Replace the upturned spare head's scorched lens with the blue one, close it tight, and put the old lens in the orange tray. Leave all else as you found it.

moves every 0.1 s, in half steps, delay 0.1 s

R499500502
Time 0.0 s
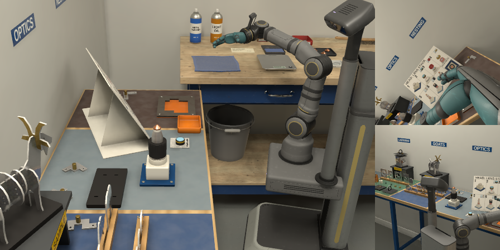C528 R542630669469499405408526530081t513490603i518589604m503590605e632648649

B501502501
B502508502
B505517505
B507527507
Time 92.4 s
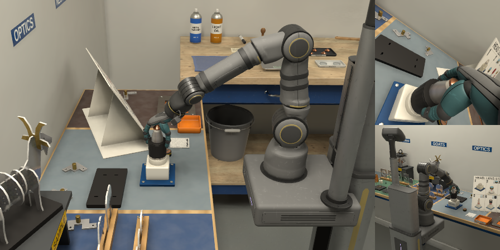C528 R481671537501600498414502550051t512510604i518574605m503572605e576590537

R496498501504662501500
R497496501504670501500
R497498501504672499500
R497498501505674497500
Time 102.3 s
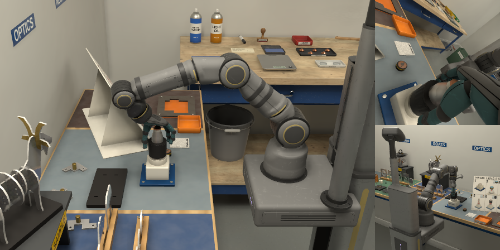C528 R480671538500600500589500546069t512499604i518580605m503580606e534610535

R502436501500442500500
R501420503500418500500t501501501
R501416503500408500500
R501416509500408500500t500504500i500498500m500498500
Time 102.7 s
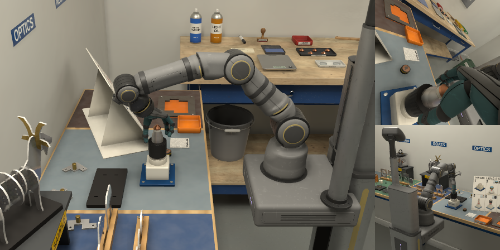C528 R480662537500600500572500570067t512499605i518579605m503579606e541604535

R507420532502410501500t500509500i500492500m500492500
R513426559502408501500t500501500i500498500m500499500
R518448590503400505500t501513500i500490500m500495499
R524472610502394507500t500502500i500497500m500496500
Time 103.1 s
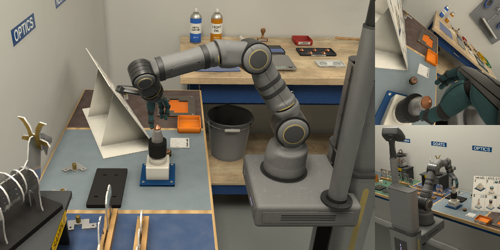C528 R481650542499600500531501595057t513504605i518574606m503574606e554596536

R527496620501388511500i500496500m500495500
R528514622500384515500t500501500i500498500m500499500
R528530622495382517500t501516498i500489499m500495499
R527540618489386522500t500500499i500499500m500498500
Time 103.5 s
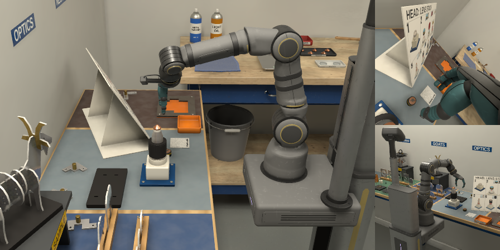C528 R485649560494600497474501596047t513509605i518569606m503570605e577590538

R523546604486400523500t500505499i500497499m500496499
R518548588486416525500t499493500i500505500m500501500
R511552577486430523500
R508562561483438520500
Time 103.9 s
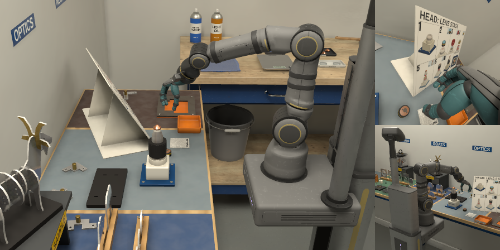C528 R489656573490598486432504573039t513514604i518565605m503567605e586590539

R504578547480442517500
R502590534476446515500
R495602517473450519500
R485616493470456522500
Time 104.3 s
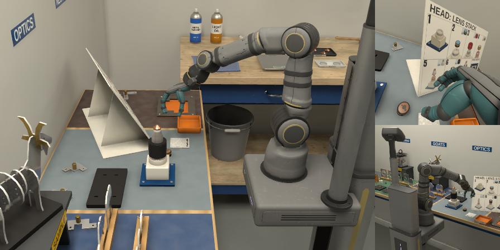C528 R491669580489594468411505545045t512510604i518568605m503569605e574590544

R480616477472466521500e349542506
R480602471
R487574475
R493542483
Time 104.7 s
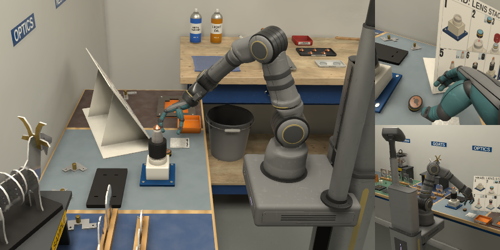C528 R488686576488588454404501528045t512510604i518568605m503569605e555596545

hold
R499508496499500502500
hold
hold
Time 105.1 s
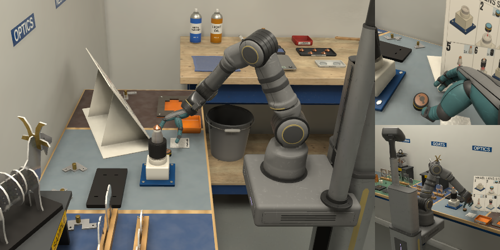C528 R488689575487588453404500528045t512510604i518568605m503569605e553597545

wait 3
R497498501
hold
R496498499
R498500499
R498500499
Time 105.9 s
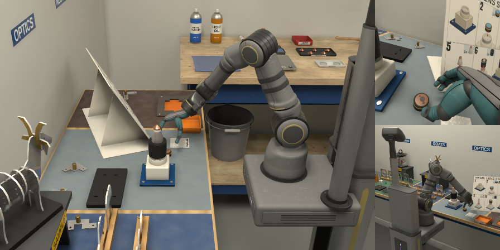C528 R488689574487587453404500528045t512510604i518568605m503569605e553597545

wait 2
R496514492
R494528486
R492540479
R493544477
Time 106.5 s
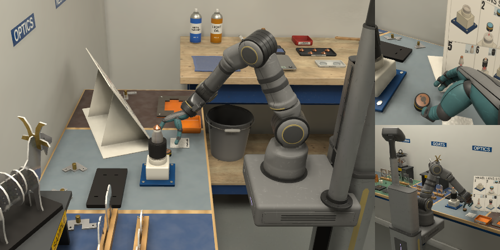C528 R487692573487587453404500528045t512510604i518568605m503569605e551598545

R494538479
R497532484t500504500i500497500m500498500
R497520489t500509500i500492500m500492500
Rt500512500i500488500m500488500
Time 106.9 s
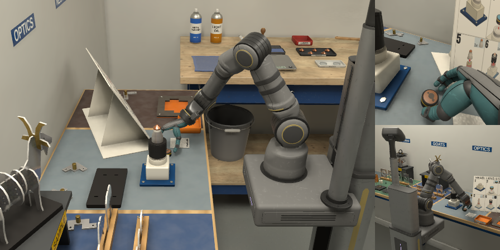C528 R486697570487587453404500528045t512511604i518568605m503568605e549599545

Rt500502500i500497500m500497500
Rt501505500i500497500m500499500
Rt501510498i500495499m500499499
Rt501516497i499490498m500496499
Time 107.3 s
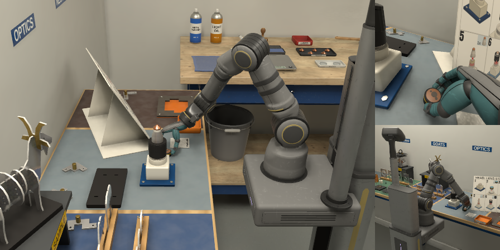C528 R486698570486587453404500528029t513519604i518560605m503561605e548600545

Rt501513497
Rt501513496i499489497m500495499
hold
hold
